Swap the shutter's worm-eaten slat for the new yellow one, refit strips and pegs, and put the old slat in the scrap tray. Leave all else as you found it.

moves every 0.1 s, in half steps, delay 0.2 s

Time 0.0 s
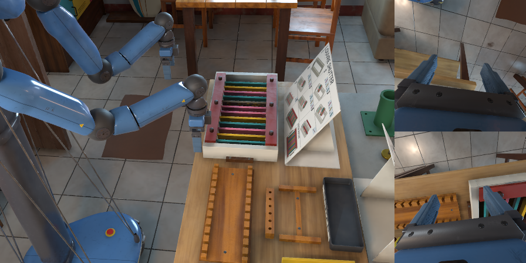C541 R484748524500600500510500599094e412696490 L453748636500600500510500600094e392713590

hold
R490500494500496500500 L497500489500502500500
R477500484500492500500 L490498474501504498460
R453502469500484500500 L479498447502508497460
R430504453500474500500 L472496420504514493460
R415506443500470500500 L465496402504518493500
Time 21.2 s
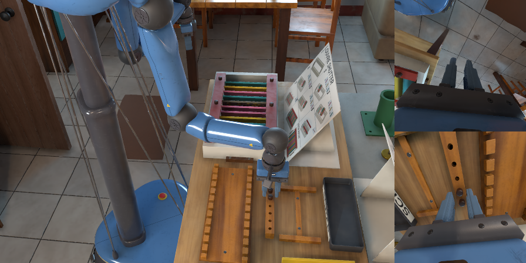C541 R539761476500600500401500515028e469712517 L474742675505600505489496599020e417713620

R465474602
R465480602
R465486602
R465492602
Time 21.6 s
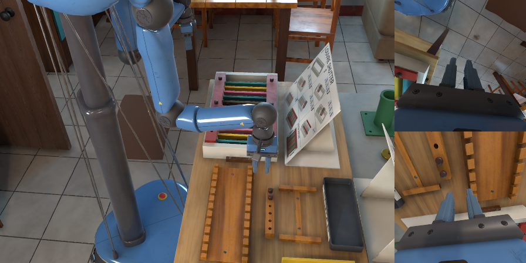C541 R532753497500600499401500515028e457713523 L474742675505600505489496599020e417713620

R464496604
R464498604
R464500604
R464500604
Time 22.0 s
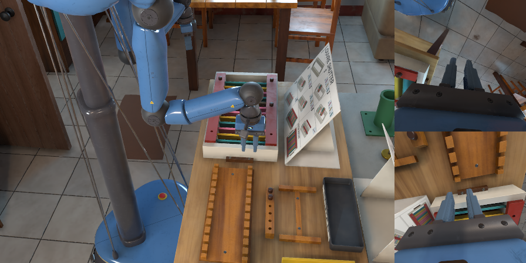C541 R525751520500600499401500515028e447712523 L474742675505600505489496599020e417713620

R464500604
R464500604
R464500604
R464500604
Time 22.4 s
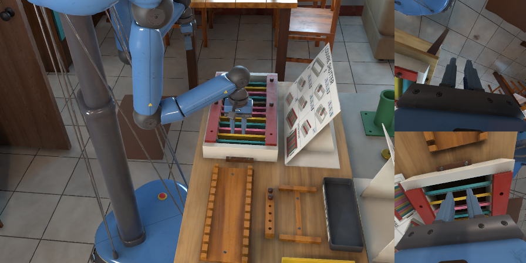C541 R517751543500600499401500515028e444712517 L474742675505600505489496599020e417713620

R465500607
R465502607
R466500605
R464500604
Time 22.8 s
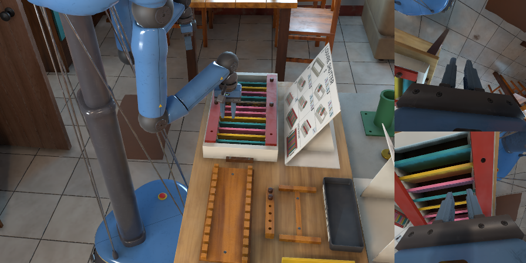C541 R510751566500600499401500515028e452713516 L474742675505600505489496599020e417713620

R469506591
R478516568
R485526542
R494532519
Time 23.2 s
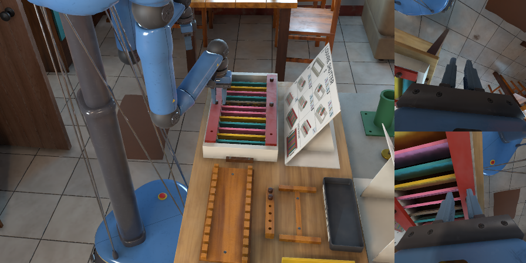C541 R503752586500600499401500515028e459713523 L474742675505600505489496599020e417713620

R499524506
R500510500
hold
hold
